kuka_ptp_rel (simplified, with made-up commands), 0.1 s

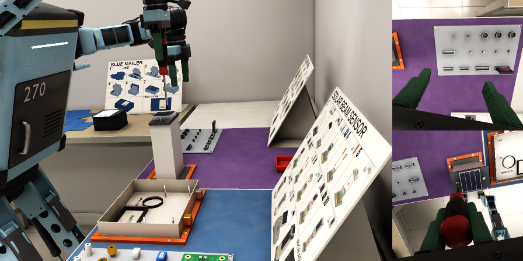R joints 146 -5 -107 78 -49 81 72, 419 94 351, -2 1 -100, 3 -100 -1, 29. L joints 113 67 -84 120 95 -97 39, 409 323 243, 1 1 -100, 25 97 1, 76. Torso joints 460. Base. Camera 723 -927 428, -21 94 -28, 98 19 -9

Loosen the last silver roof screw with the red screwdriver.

R: PTP_REL {A1 1.05, A2 -0.38, A3 -1.65, A4 -0.21, A5 2.09, A6 -0.97, A7 10.09}
R: GRIP(0.3)
L: PTP_REL {A1 -0.01, A2 -0.05, A3 -0.01, A4 -0.04, A5 -0.01, A6 0.00, A7 0.01}
